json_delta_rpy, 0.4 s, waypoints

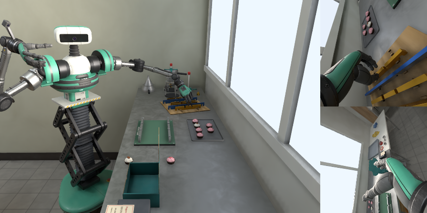R 426 -341 526, 68 73 -4, 66 -63 -40, 96, tips 15 -12 123, 21 106 124, 4 106 125, -13 107 122, -28 104 102. L 508 618 58, 21 36 -91, -85 52 1, 16, tips 15 -31 124, 23 -63 126, 6 -63 125, -10 -40 66, -21 -39 60. Base. Camera 1518 -777 660, -64 69 -35, 73 68 0

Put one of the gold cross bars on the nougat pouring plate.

{"right": {"position": {"x": 0.0, "y": -0.2, "z": 0.0}}, "left": {"position": {"x": 0.5, "y": -0.2, "z": -10.0}, "rotation": {"roll": 0.0, "pitch": 0.0, "yaw": -0.2}, "thumb": {"thumb_x": 0.0, "thumb_y": 0.3, "thumb_z": 0.1}, "middle": {"middle_x": 0.0, "middle_y": 0.1, "middle_z": 0.0}, "ring": {"ring_x": 0.0, "ring_y": 0.0, "ring_z": 0.1}, "little": {"little_x": 0.3, "little_y": 0.0, "little_z": 0.1}}, "base": {"forward": 0.1, "left": 0.0, "turn_left": 0.0}}
